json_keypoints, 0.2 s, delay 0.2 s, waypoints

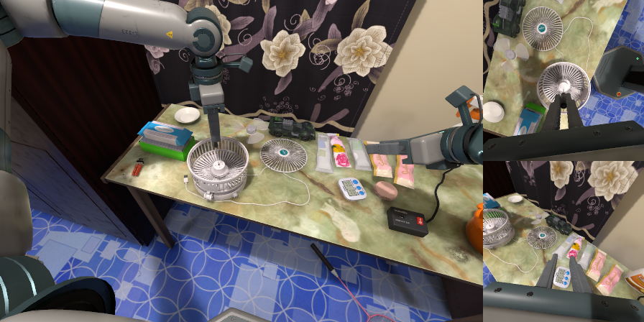R 617 -187 214, 58 40 -71, 57 -82 0, 30. L 553 233 199, 0 0 -100, -86 -50 0, 14. Base. Head 17 48. Camera 130 24 614, 63 20 -75, 30 -95 0
{"right": {"points": [547.2, -235.2, 299.3, 602.2, -166.0, 214.3, 630.9, -207.1, 214.2]}, "left": {"points": [553.2, 232.9, 319.3, 538.5, 224.2, 199.3, 567.5, 241.1, 199.3]}, "base": [0.0, 0.0, 0.000], "head": [0.303, 0.840]}

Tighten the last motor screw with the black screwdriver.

{"right": {"points": [547.5, -235.4, 299.2, 602.0, -166.2, 213.9, 631.2, -207.0, 214.3]}, "left": {"points": [553.8, 254.9, 316.1, 553.2, 244.5, 196.1, 553.6, 264.8, 196.1]}, "base": [-0.2, 0.0, 0.000], "head": [0.299, 0.839]}
